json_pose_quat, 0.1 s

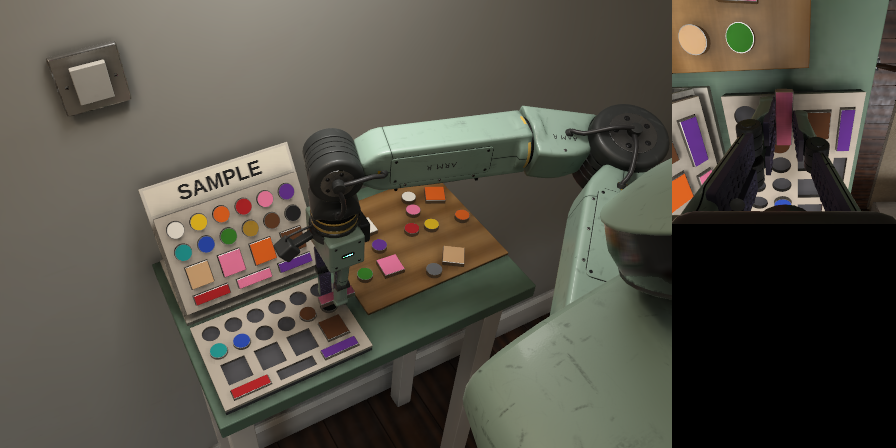R 600 50 60, 1 -1 -100, -99 10 -1, 15. Base. Camera 63 354 833, 61 -35 -72, -51 -86 -1
{"arm": {"position": [0.600, 0.050, 0.060], "rotation": [0.000, 0.670, -0.742, 0.005], "gripper": 0.015}, "base": [0.000, 0.000, 0.000]}

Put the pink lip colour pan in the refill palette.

{"arm": {"position": [0.571, 0.095, 0.060], "rotation": [0.000, 0.676, -0.737, -0.002], "gripper": 0.006}}
